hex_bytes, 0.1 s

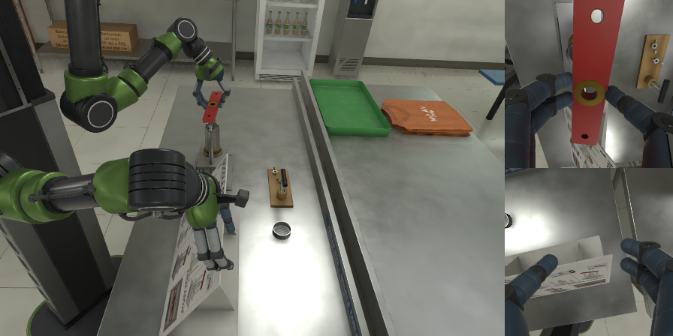R -23 512 397, 35 94 -4, -11 0 -99, 67, tips 0 -43 145, 12 41 147, -12 42 147. L -103 548 997, 7 100 -1, 99 -7 -10, 31, tips 0 25 144, 12 -23 146, -12 -23 146. Base. Camera 853, 3 63 77, 100 -5 0

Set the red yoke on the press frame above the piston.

80080080080080080076280080080080080080080080080081E7D282A84C7D17D1DF8800800800800800800800800800800800800
